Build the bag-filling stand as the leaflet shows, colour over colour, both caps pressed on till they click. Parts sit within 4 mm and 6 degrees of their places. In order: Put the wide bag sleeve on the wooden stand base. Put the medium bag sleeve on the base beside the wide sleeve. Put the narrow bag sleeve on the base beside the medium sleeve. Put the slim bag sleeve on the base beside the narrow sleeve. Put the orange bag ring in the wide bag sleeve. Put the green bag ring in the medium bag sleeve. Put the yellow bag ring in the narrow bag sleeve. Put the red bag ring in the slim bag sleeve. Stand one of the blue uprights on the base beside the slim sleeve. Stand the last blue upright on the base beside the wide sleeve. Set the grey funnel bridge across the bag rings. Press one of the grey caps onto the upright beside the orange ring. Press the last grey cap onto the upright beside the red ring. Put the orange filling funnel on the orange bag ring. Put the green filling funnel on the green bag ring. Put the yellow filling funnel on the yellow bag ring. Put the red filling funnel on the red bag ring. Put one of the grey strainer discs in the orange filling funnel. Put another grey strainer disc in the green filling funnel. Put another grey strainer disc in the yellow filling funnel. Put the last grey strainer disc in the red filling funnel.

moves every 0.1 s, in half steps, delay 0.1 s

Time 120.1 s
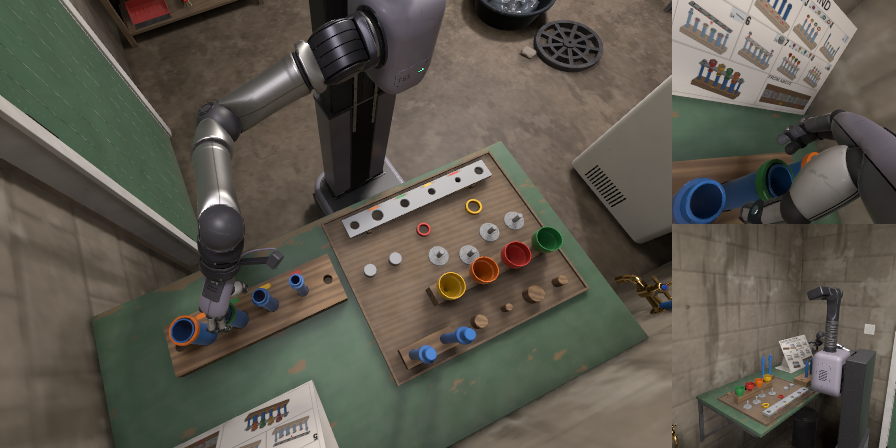C569 R452667272502600498464499407060t513503604i520575606m505575605r492534555e436647363

R641502537500462500500e503498493
R640502539500460500500e503490487
R640506541500460500500e504484483
R638512543502460500500
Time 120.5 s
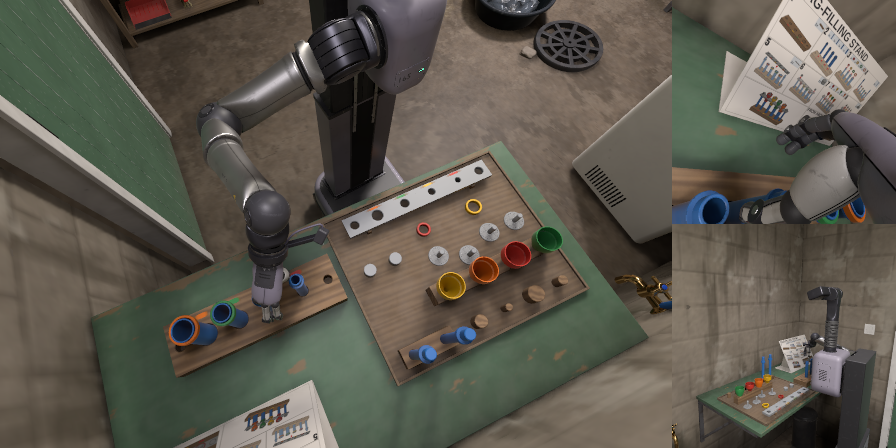C569 R472667277501600498482499402060t513503604i520575606m505575605r492534555e437647362

R637518546502462500500
R635524548500462500500
R634528551500462500500
R632530553500462500500
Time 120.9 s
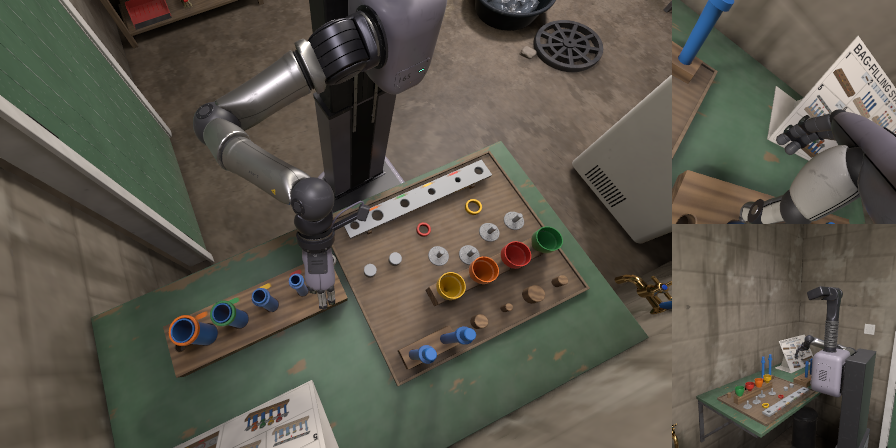C569 R495669284501600499504499400060t513503604i520575606m505575605r492534555e438642358

R631530555502462500500
R629530558500462500500
R628530560500460500500
R628530562500460498500
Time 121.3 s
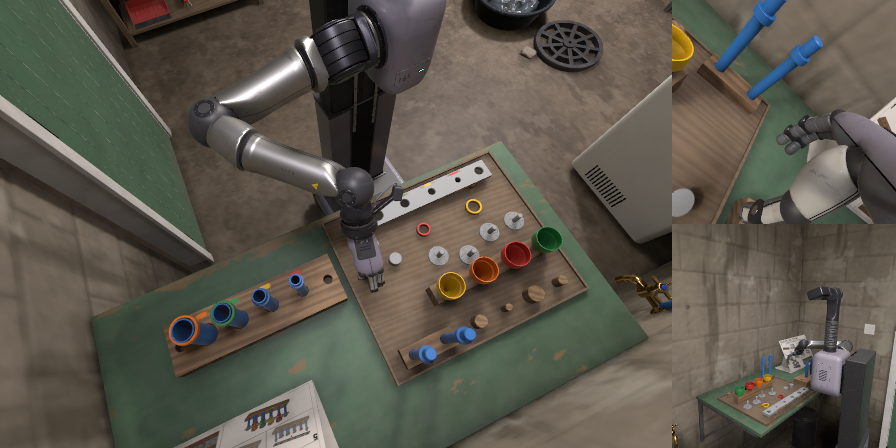C569 R516674293500600499525499403060t513503604i520575606m505575605r492534555e442629350

R627532566502460498500
R626532569502462500500
R624532573500462500500
R623530577500462500500
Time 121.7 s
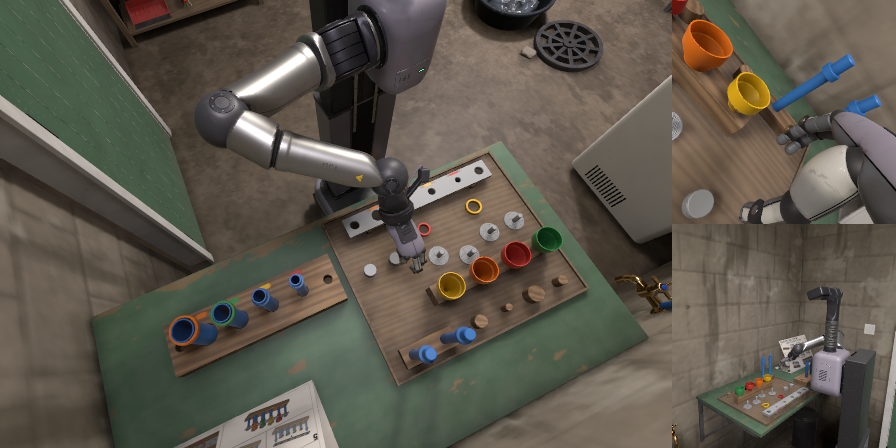C569 R536680303500600499546499411060t513503604i520575606m505575605r492534555e454614339

R620532580500460498500
R618532583502460500500
R615534585502462500500
R611538588500462500500e621510461
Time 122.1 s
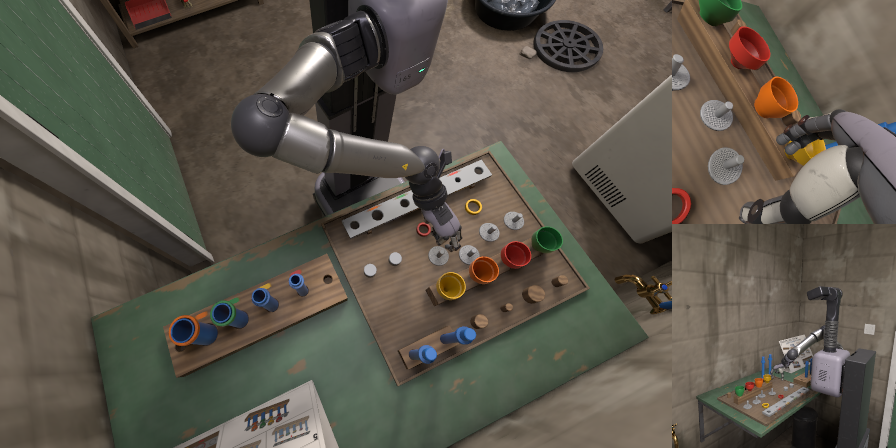C569 R556685316500600499564500423060t513503604i520575606m505575605r492534555e473607330

R608542591500464498500
R604542592500464498500
R594542584500468498500
R578540575500472500500
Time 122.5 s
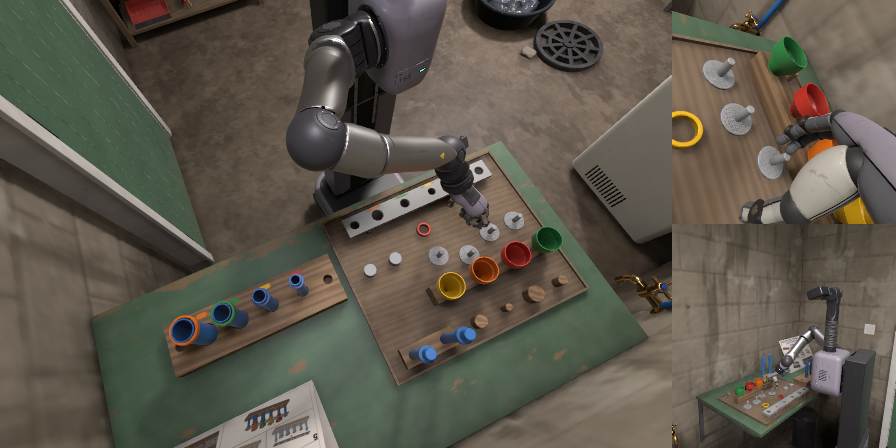C569 R573692330500600499578500438060t513503604i520575606m505575605r492534555e494609324

R557540557500478500500
R537542539500486500500
R522536524500492498500
R511522512
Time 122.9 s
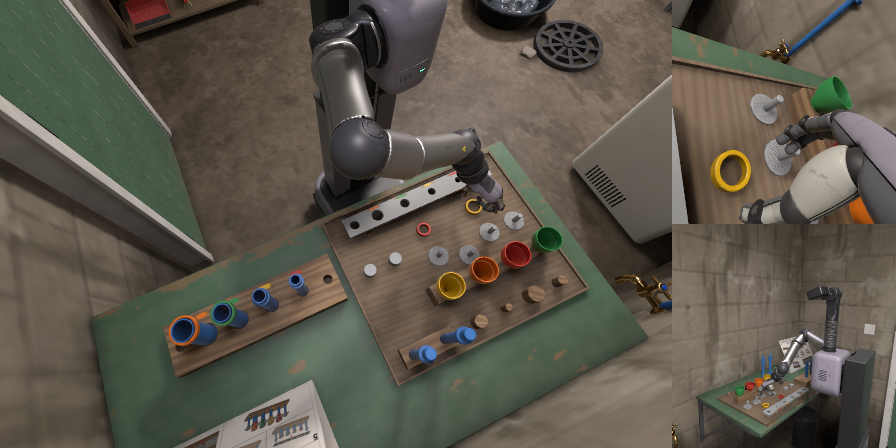C569 R584699340499600499586500449060t513503604i520575606m505575605r492534555e508613323

hold
hold
hold
hold
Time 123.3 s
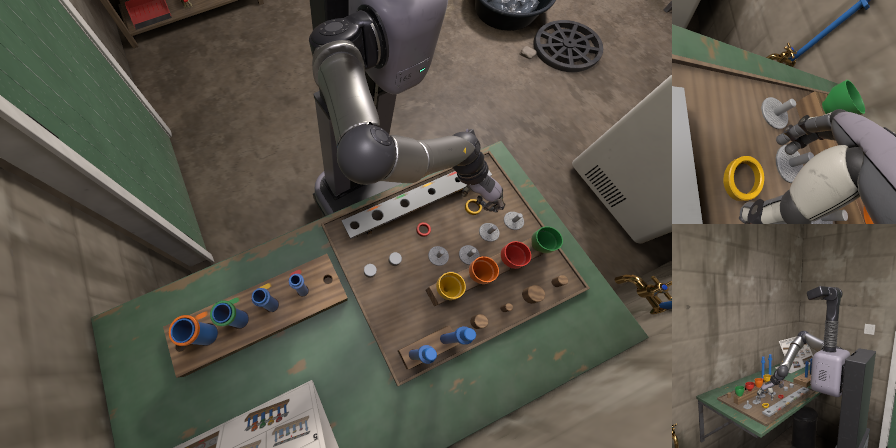C569 R586702342500600499587499451060t513503604i520575606m505575605r492534555e510616323

hold
R500500502
R498500502
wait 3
R500514502502500502500t500502500i500498500m500498500
R500528502t500505500i500499500
R502538502t500502500i500498500
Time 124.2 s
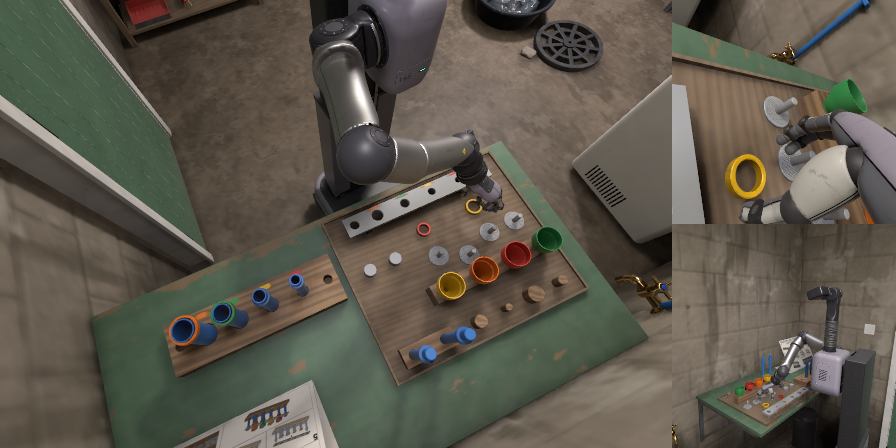C569 R585703342500600500587500451058t513504604i520575606m505574605r492534555e509616323

R502540502t500506500i500498500m500497500
R502538502t500499500i500499500m500499500
R500532502
R500520502m500501500
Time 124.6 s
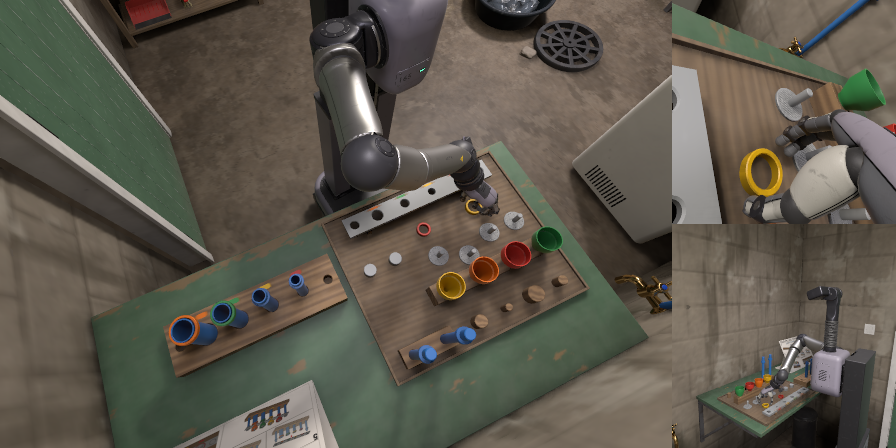C569 R585710342500600500587501451054t513507605i519573606m505572605r492534555e511622322

R500510502
hold
hold
hold
Rt500504500i500497500m500496500
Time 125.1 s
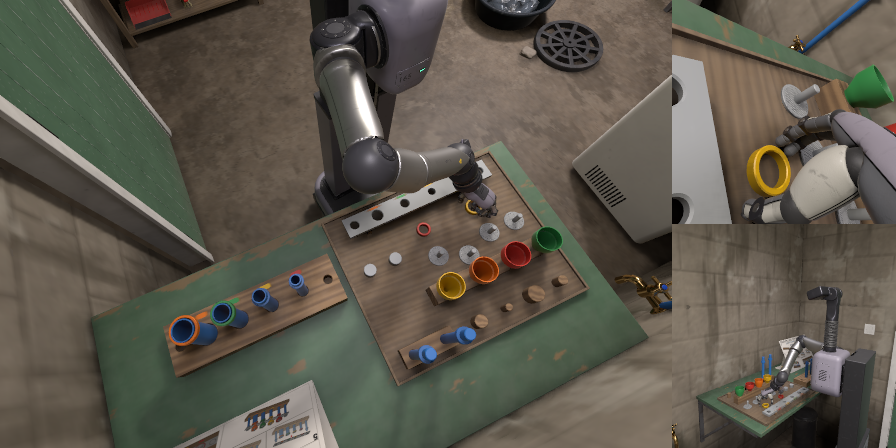C569 R585711342500600500587500451055t513505604i519573606m505573605r492534555e512623322

Rt500505500i500496500m500495500
Rt500505500m500495500
Rt500505500i500496500m500495500
Rt500504500i500496500m500495500
Rt500504500i500495500m500495500
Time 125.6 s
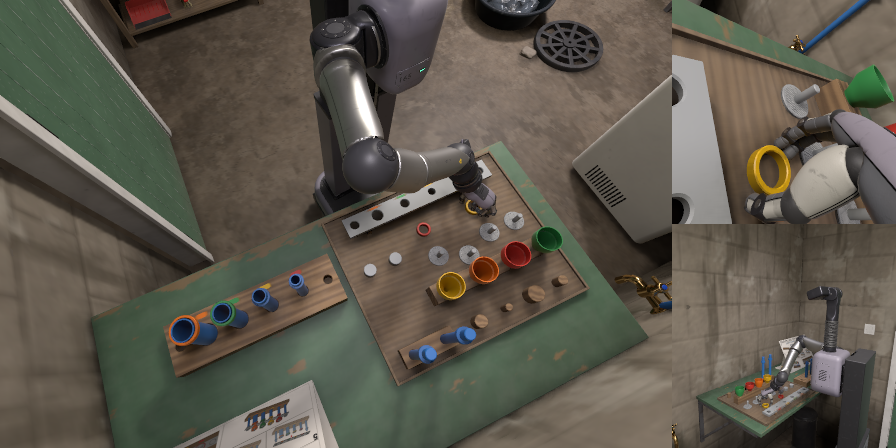C569 R585711342500600500587500451045t513510605i519569606m505567605r492534555e512623322

Rt500504500i500495500m500495500
Rt499504500i500495500m500495500
Rt499499500i500494500m500500499
Rt500504499i500498499m500498499
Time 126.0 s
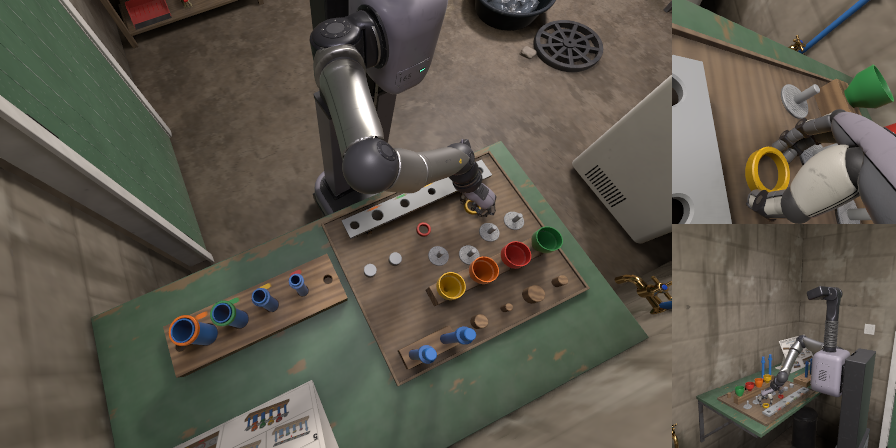C569 R585711342500600500587500451038t513513605i520564606m505563606r492534555e512623322

Rt501511498i500496499m500495498r500500499
Rt502519496i500494498m500492498r500500497
R500496502t502518497i499492499m500492498
R500478502t501518497i499491499m500491498
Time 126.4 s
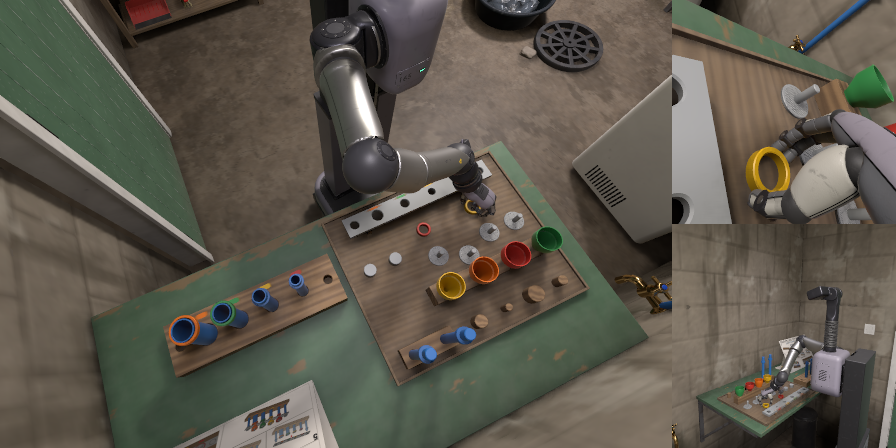C569 R585711342500600500587500451036t513514604i520563605m505562605r492534554e512623322

R498456500r500500498
R494428493500502500500i499491498m499490497r500500498
R484410483500506500500r500500498
R460414460500514500500
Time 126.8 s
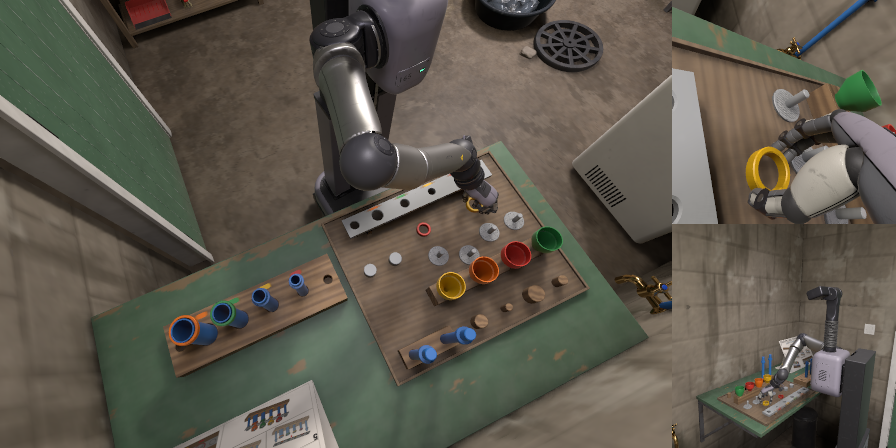C569 R585706341500600500587500450035t513514604i520562606m505562605r492534551e510619322

R437428438500524500500m500491498r500500498
R417444420500532500500
R405454412500534500500
R399460412500536502500r500501498
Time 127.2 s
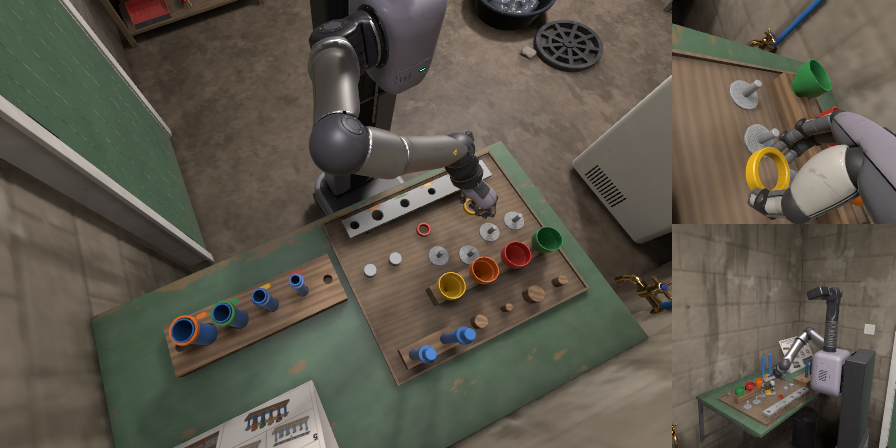C569 R577693332500600500581500441035t513514604i520562605m505562605r492534549e497609324

R395462414500538502500
R392462419500538502500
R391462421500538500500
R388462426500538500500t502518496m500491497r500501500
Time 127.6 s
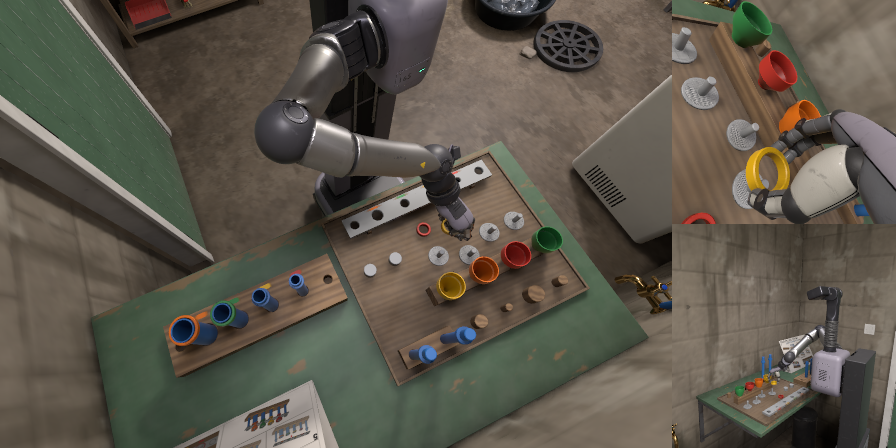C569 R557686316500600501565501424035t513514604i520562605m505562605r492535547e472607330

R386460429500538500500
R383460433500538502500
R382460438500538502500e397558563
R380462440500540502500e405578564
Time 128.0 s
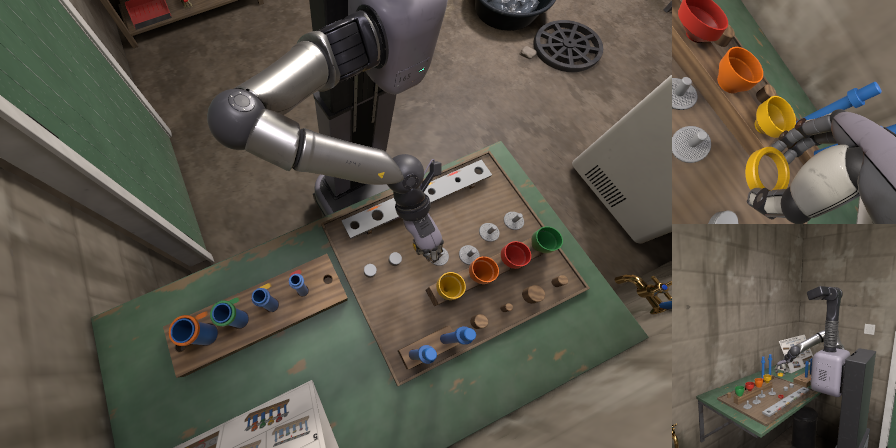C569 R540680305501600501549500413035t514514604i520562605m505561605r492536547e458610337

R377462443498540502500
R375462445498538502500
R374462450498538502500
R373462454500538502500
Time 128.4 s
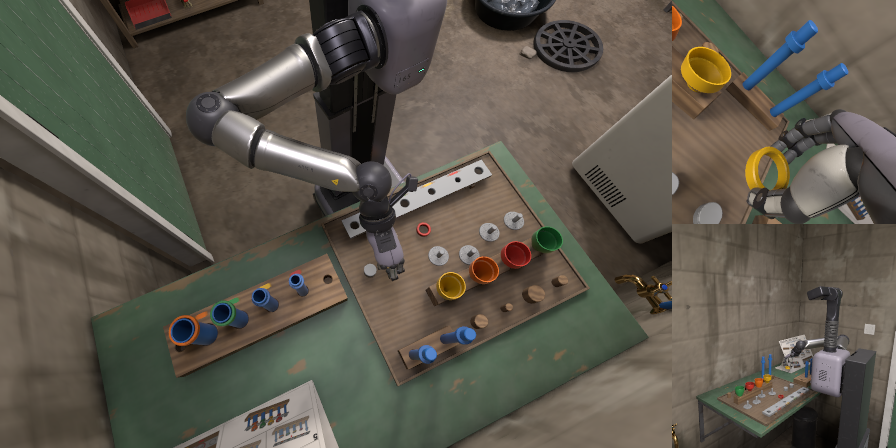C569 R520674295501600500529500404035t514514604i520562605m505561605r492536547e444624348

R370462457500540502500t500518496e474588551
R366466460500540502500e483570545
R363468462500540502500
R361474463500540502500
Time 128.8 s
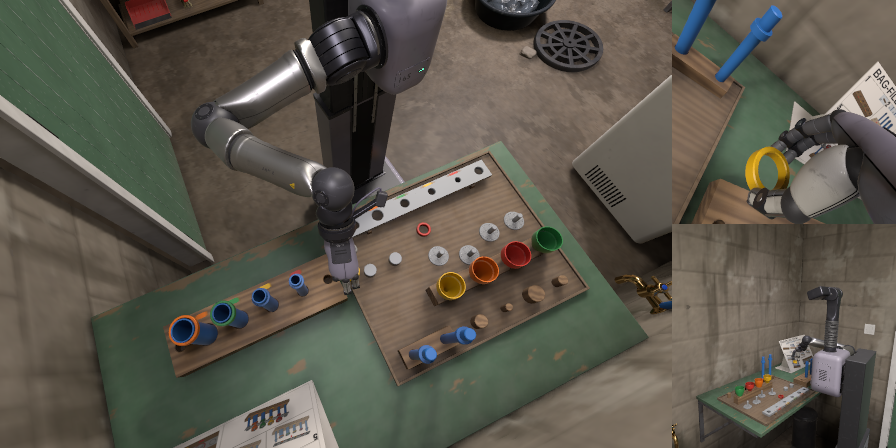C569 R499668288501600501508501400035t514514604i520562605m505562605r492536547e438640356

R359480465500540502500
R360484469499540504500
R365488472499538504500
R380494477498534502500
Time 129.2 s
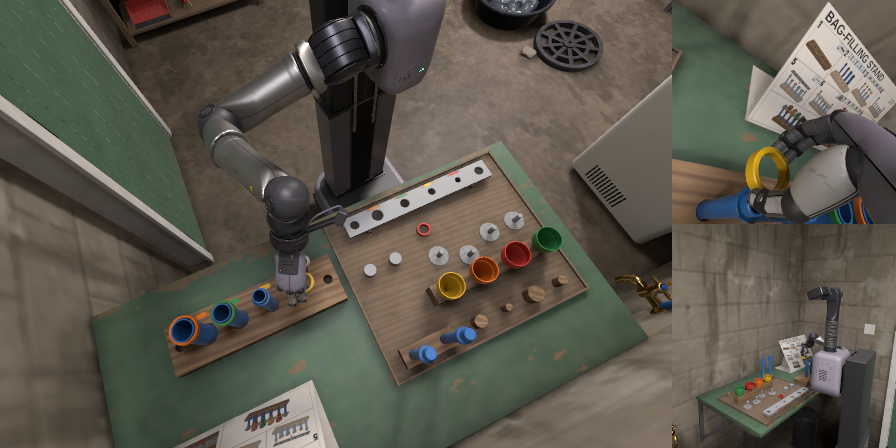C569 R477665282501600501486501401035t514514604i520562605m505562605r492536547e437647362

R402504482500528502500
R432518488500520502500
R460528494500512502500e502520510
R481524498e502516508
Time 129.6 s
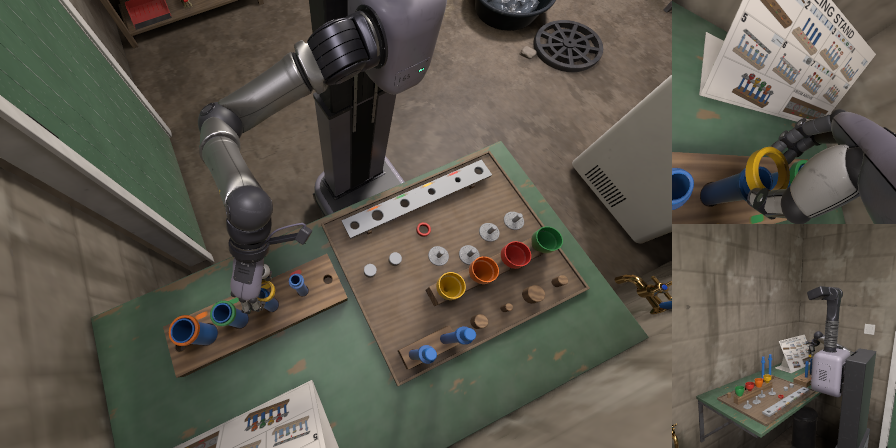C569 R458666278501600501469501405035t514514604i520562605m505562605r492536547e437650365

R494514499
hold
hold
hold
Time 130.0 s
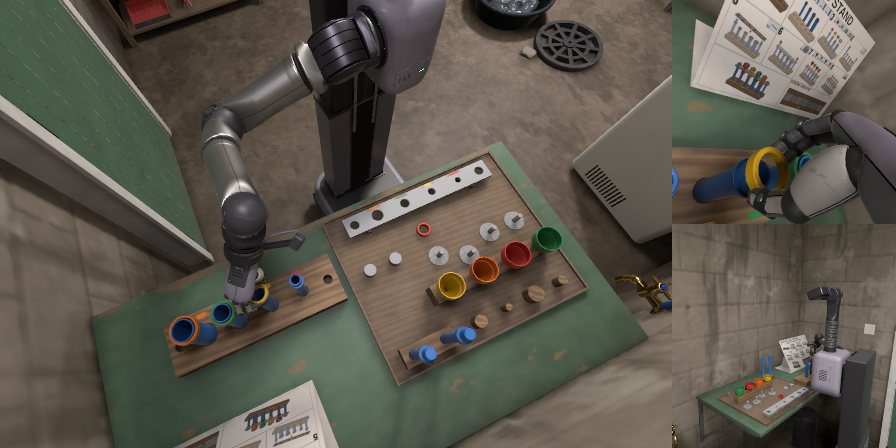C569 R457669278500600501467501406035t514514604i520562605m505562605r492536547e437652365

Rt499518496
hold
hold
hold
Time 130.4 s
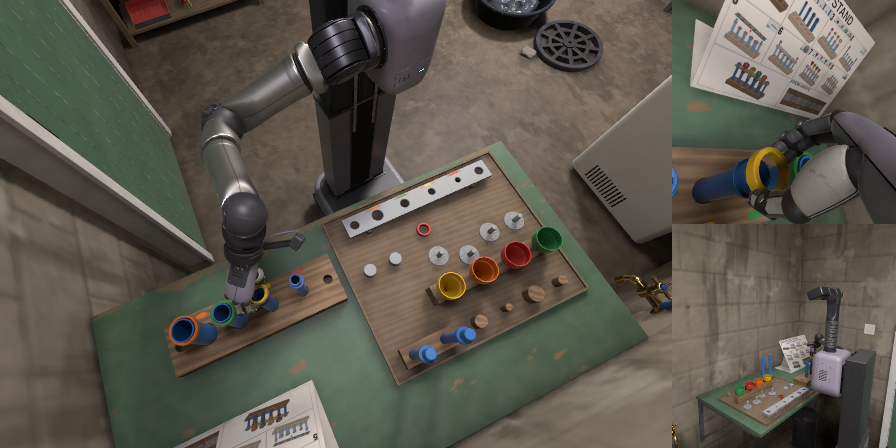C569 R457669278500600501467501406035t512514604i520562605m505562605r492536547e437652365

hold
R502500500498502500500
R502504500497502503500t502517497
R502508500
R502512500497500503500
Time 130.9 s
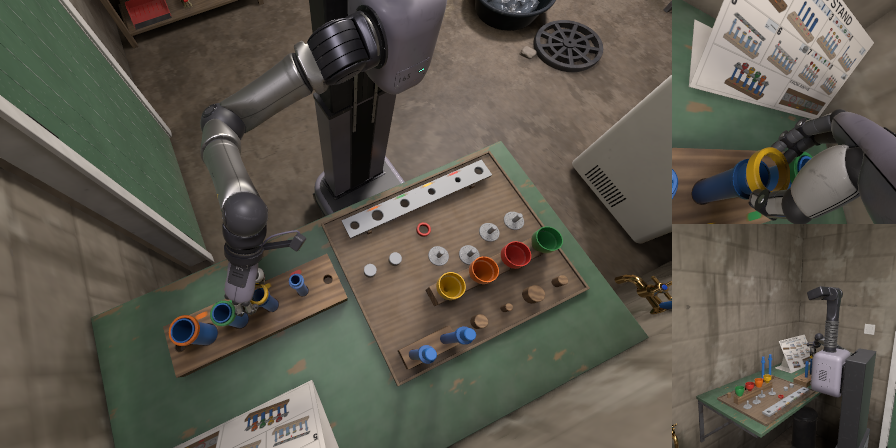C569 R457669278500600500466500406035t512514604i520562605m505562605r492536547e437652366

R502512500
R500514500
R500512502
R500514502
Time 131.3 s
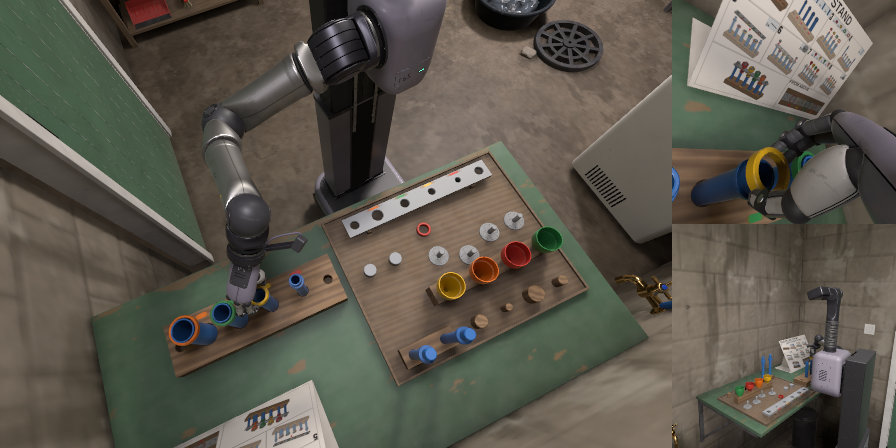C569 R456671278499600499467498406035t513514604i520562605m505562605r492536547e437652366

R502512502
R502512502
R502512502
R502512500
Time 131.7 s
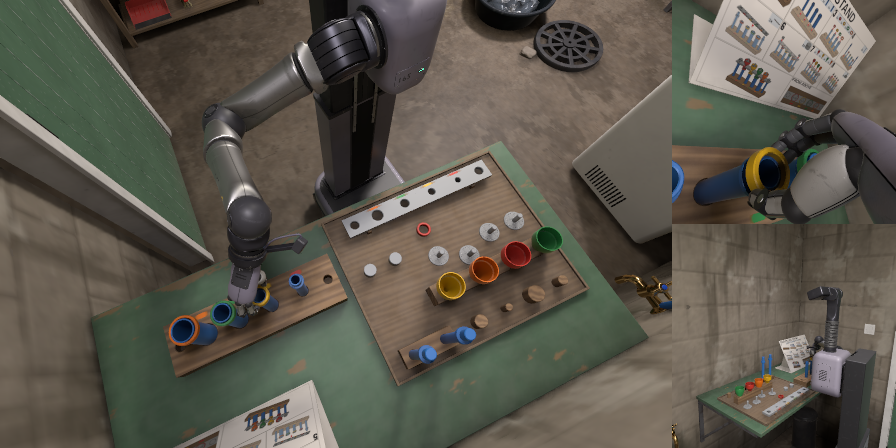C569 R456673278499600499467498406035t513514604i520562605m505562605r492536547e437653367

R502510500
hold
hold
hold
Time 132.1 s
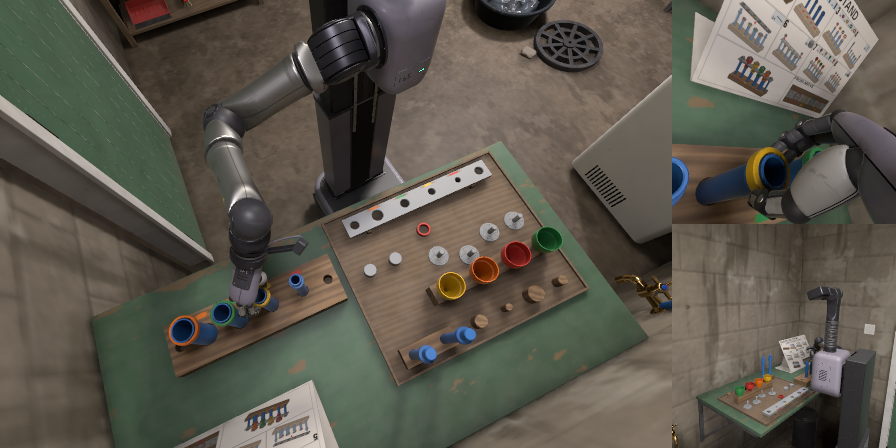C569 R456675278499600499467498406035t513514604i520562605m505562605r492536547e437654368

R502500502t501509499i499496500m500495499
R502498502t500499500i500499500m500499500
Rt500498500i500501500m500502500
Rt500498500i500503500m500503500
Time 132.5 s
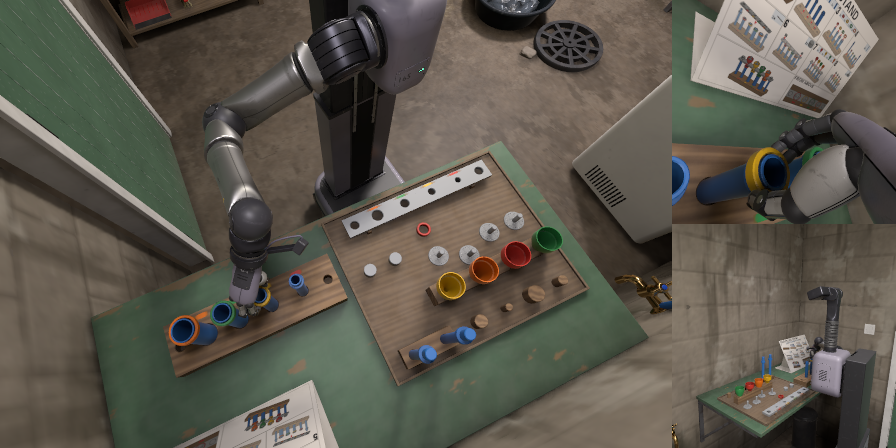C569 R456675278499600499467498406037t513512605i520562605m505562605r492536547e437654368

Rt500497500i500504500m500504500
Rt500494500i500508500m500508500r500499502
Rt500495500r500499504
Rt500497500r500498505
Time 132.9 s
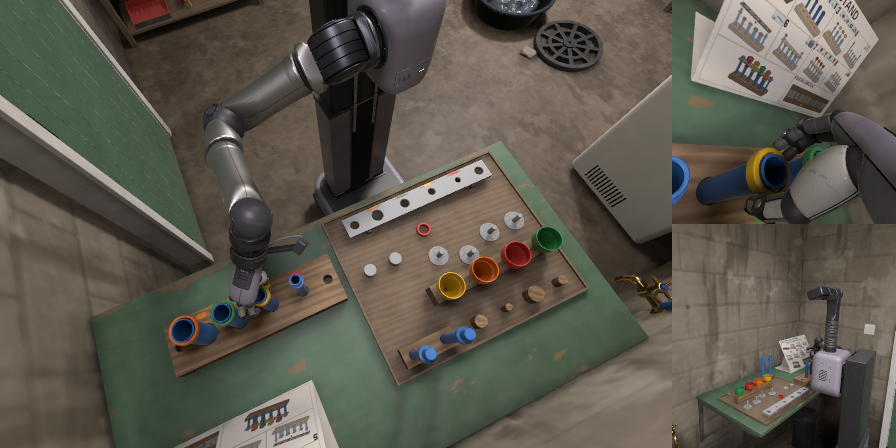C569 R456675278499600499467498406048t513508605i520568605m505568605r492535548e437654368

Rr500499505
R504486499r500499504
R506462499500498500500t500501500r500500503
R525448503500494500500
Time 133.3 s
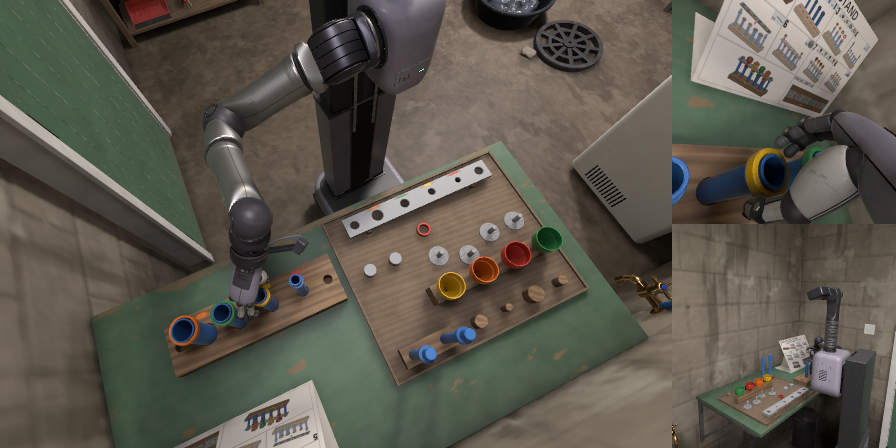C569 R457673278499600499467498406052t513506605i520571605m505571605r492534554e437653367

R555450506500486500500
R591466513500476502500
R619482519500468502500e505478474
R635498526502464500500
